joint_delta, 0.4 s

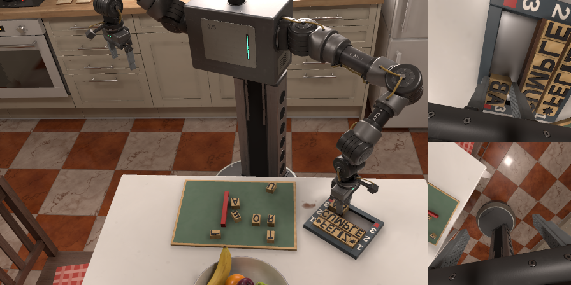R joints 156 42 -125 130 -72 44 -170, 371 -300 1192, 0 0 -100, -34 -94 0, 110. L joints 84 74 -116 104 -59 -9 12, 372 526 785, 0 0 -100, 96 -26 0, 35. Torso joints 735. Camera 1389 721 1999, -62 -42 -66, -48 87 -10

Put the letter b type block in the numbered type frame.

L493499500501509495501494
